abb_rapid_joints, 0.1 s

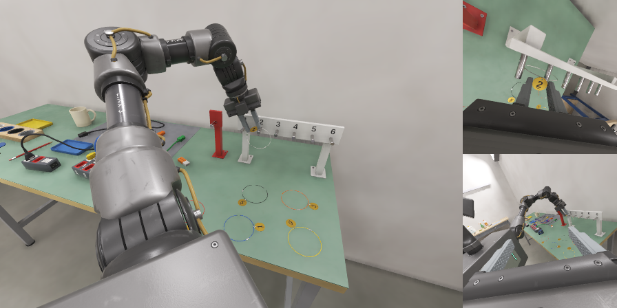R joints 77 31 -24 111 -59 38 -77, 418 -66 421, -28 96 -7, 95 27 -13, 110. L joints 5 114 -2 98 -64 27 -16, 439 605 199, 39 -13 -91, 74 -54 39, 29. Torso joints 647. Camera 90 80 509, 37 74 -56, 89 -45 0
T_ROB_R: MoveAbsJ [77.1,31.3,-24.5,110.5,-59.0,38.1,-77.2], vmax, fine, tool0;
T_ROB_R: g_MoveTo 110.0;
T_ROB_L: MoveAbsJ [5.4,114.2,-1.6,98.1,-63.8,26.9,-16.2], vmax, fine, tool0;
T_ROB_L: g_MoveTo 29.0;
Set_torso [646.9];

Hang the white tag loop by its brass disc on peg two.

T_ROB_L: MoveAbsJ [4.2,113.9,-1.5,97.2,-63.3,27.4,-16.7], vmax, fine, tool0;
T_ROB_L: g_MoveTo 26.7;
